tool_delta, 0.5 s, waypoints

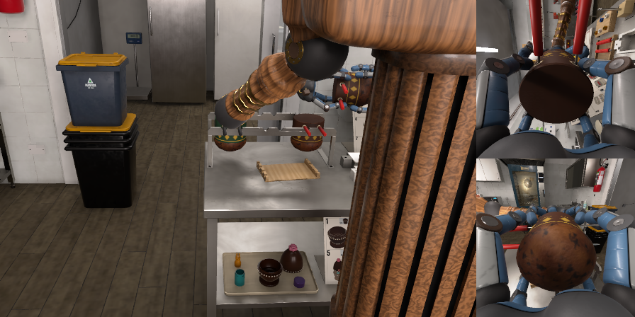R 461 359 1512, -99 0 14, 10 71 70, 153, tips 0 -86 179, 85 0 179, 0 87 179, -86 0 179. L 417 363 1520, 99 0 -14, -10 71 -70, 123, tips 0 72 179, 71 0 179, 0 -71 179, -72 1 179. Base. Camera 697, 1 41 91, 100 -3 0

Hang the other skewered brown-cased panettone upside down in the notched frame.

R492495431499500500499t500500500i500500500m500499500r500500500 L500498471498497499485t500492500i489499499m502512499r512498499 B500500500
